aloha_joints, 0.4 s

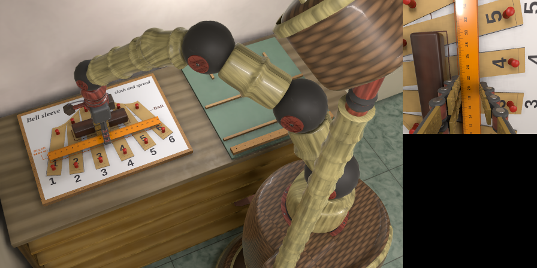R joints -24 31 28 73 0 47 132, 640 277 46, 0 0 -100, -96 29 0, 30. Torso joints 31. Base. Camera -182 636 1291, 42 -39 -82, -66 -75 3
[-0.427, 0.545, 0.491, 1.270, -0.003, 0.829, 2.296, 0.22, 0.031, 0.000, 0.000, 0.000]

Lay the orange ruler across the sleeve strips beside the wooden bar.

[-0.427, 0.552, 0.495, 1.269, -0.003, 0.816, 2.296, 0.21, 0.031, 0.000, 0.000, 0.000]
